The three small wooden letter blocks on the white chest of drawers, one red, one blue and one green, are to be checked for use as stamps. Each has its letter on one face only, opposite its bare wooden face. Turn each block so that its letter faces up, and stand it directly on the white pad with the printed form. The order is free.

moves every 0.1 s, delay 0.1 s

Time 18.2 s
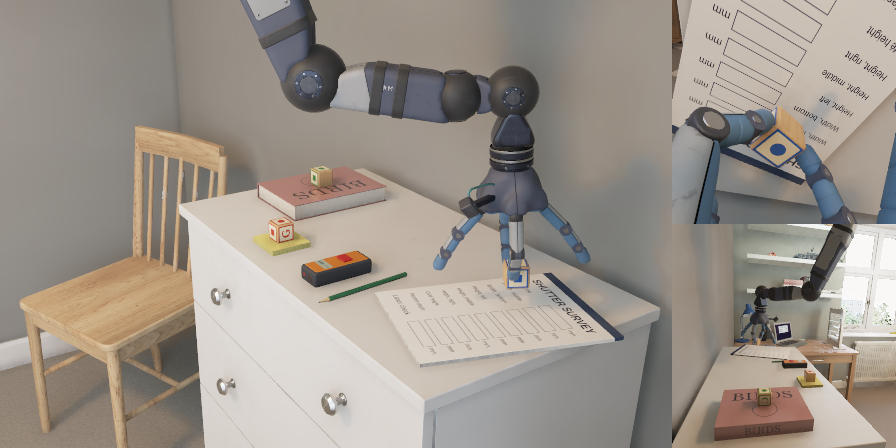C522 R566622505509600499508500600030t500478647i603500638m500524647r397500638e494556516

R517506476499510492500
R515508479498506490500
R510509484498504491500
R506509488498502493500
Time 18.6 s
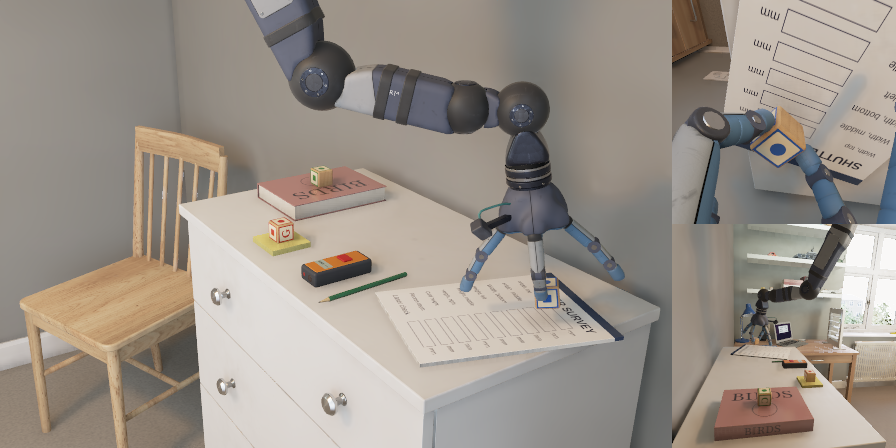C522 R574625495520598496522500598030t500478647i603500638m500524647r397500638e497555512

R500511494499501496500
R495513499
R493510501
R492505502
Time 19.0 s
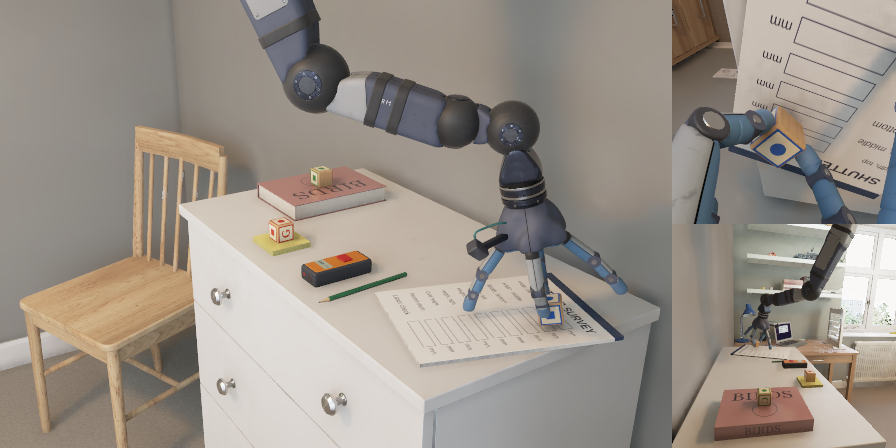C522 R574630493525597494524500597030t500478647i603500638m500524647r397500638e495556512

R491502502
R491502503500500501500
R492502502500500502500
R491503502500500502500
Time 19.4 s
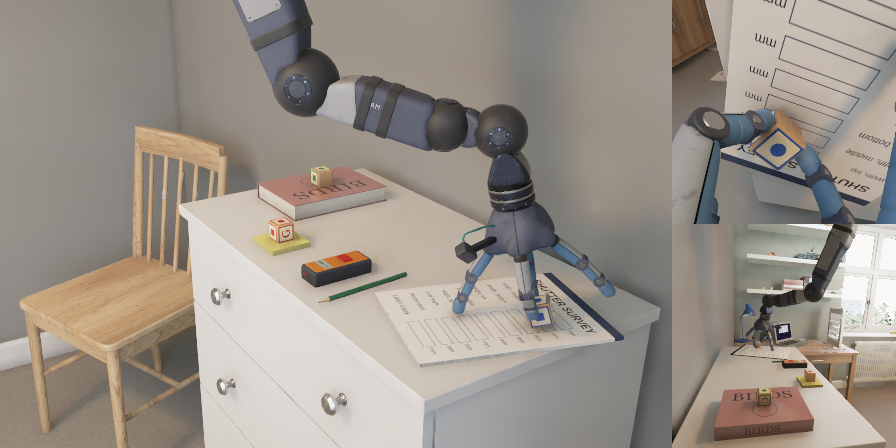C522 R570631494523597494524500597030t500478647i603500638m500524647r397500638e491557513

R491503502501500503500
R492503502501500504500
R494503501501500505500
R494504502502500507500
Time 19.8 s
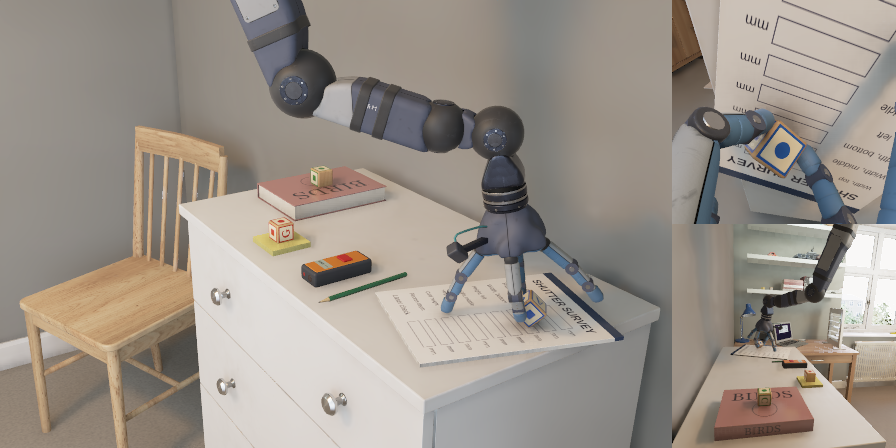C522 R566633495518598496524500597030t500478647i603500638m500524647r397500638e491558513

R495504501502500508500
R495506501502500508500
R497506501502500508500
R498505501501500507500
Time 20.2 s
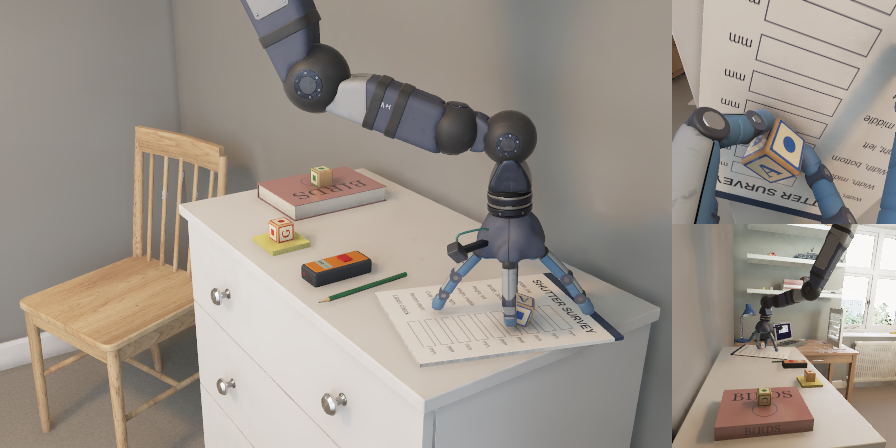C522 R563635495507600498524500597030t500478647i603500638m500524647r397500638e495556512

R499503501501500504500
hold
hold
hold
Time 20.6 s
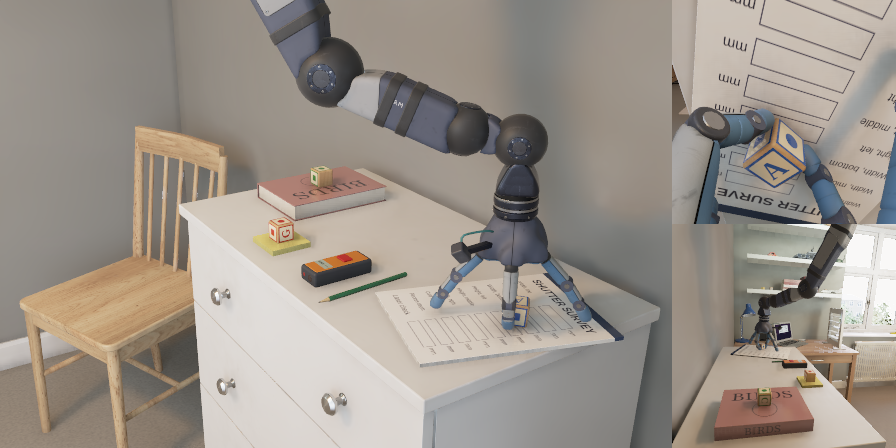C522 R563636495503600500524500597030t500478647i603500638m500524647r397500638e499553511

R499501500500500501500t500502499m500496499
R499501500500500503500t500499500m500499500
Rm500501500
hold
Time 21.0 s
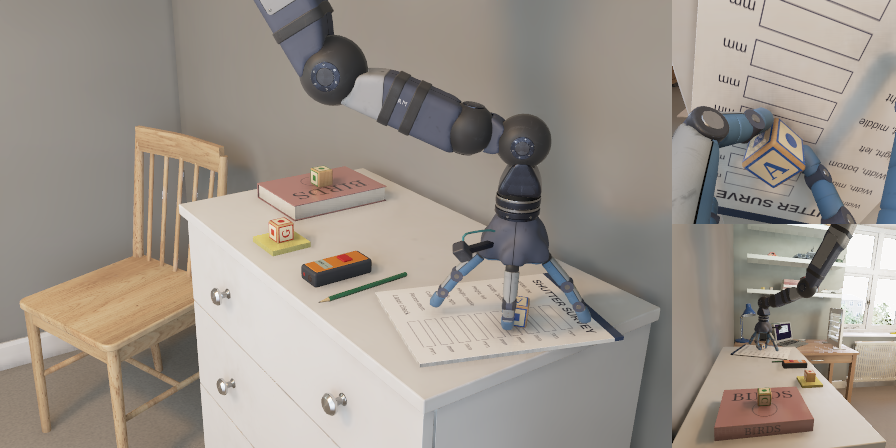C522 R563636495500600500524500597031t500477647i603500638m499524647r397500638e500553511

Rt500499500m501502500
R500501500m501502500
Rt500494500i501500500m501506500r499500500
R500499500t500489500i506500496m501510500r494500496
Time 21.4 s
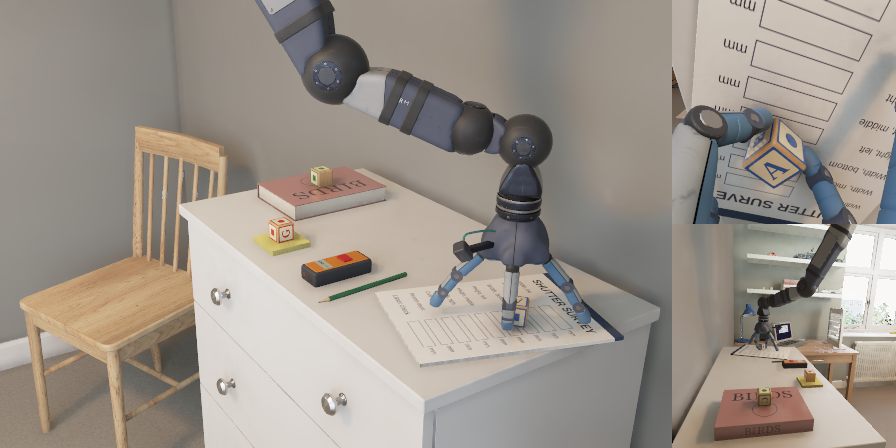C522 R563636495500600500524500597033t500476647i603500638m499525647r397500638e501552510

R500492500t500488499i508500494m501511500r492500494
R500484500t500495499i508500494m500505500r492500494
R499475501t500500499i506500495m500500499r494500495
R496470504501501500500t500502500m500498500
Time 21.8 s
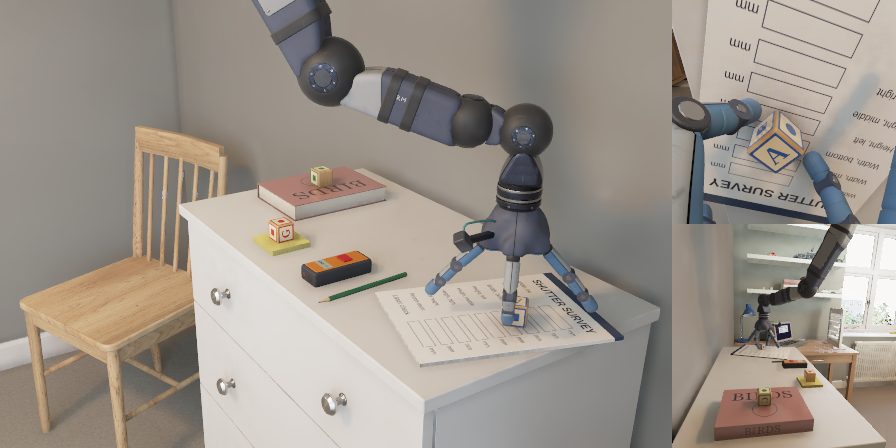C522 R563629495500600500524500597052t500466646i612500631m500534647r388500631e499554511

R483478514501504500500i502500498m500498500r498500498
R469489524500508500500
R460496530500510501500i501500499r499500499
R460497532500510501500
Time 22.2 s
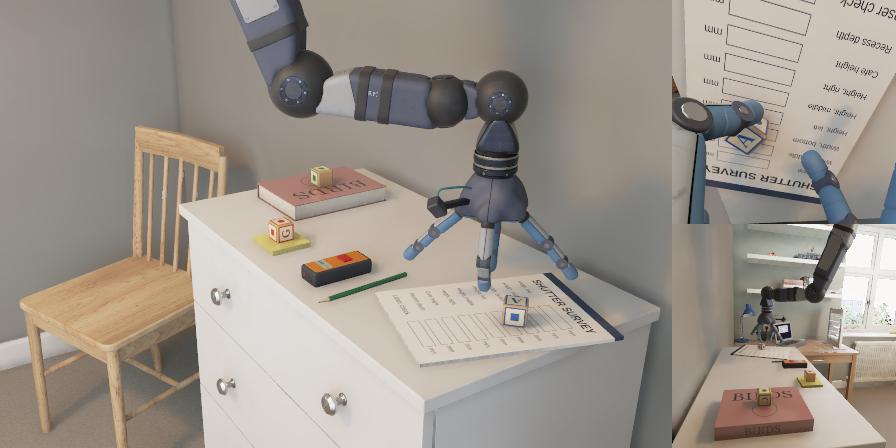C522 R553622503501600500532500595049t500467646i614500630m500533647r386500630e490558514

R459498533500510501500
R459499533500510500500
R459499532501510500500
R459499532501510500500
